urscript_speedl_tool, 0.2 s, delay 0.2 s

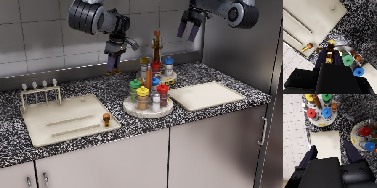R 214 375 1579, -32 93 -19, -52 0 86, 80. L -124 475 1400, -18 98 11, 54 0 84, 24. Base. Camera 1522, 0 39 92, 100 -1 0

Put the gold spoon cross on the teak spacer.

speedl(in_tool([0.000, 0.000, 0.000, 0.00, 0.00, 0.00]), a=5) # right
rq_move(38) # right
speedl(in_tool([-0.112, 0.185, -0.151, -0.18, 0.00, 0.88]), a=5) # left
rq_move(214) # left
set_base([0.000, 0.000, 0.00])
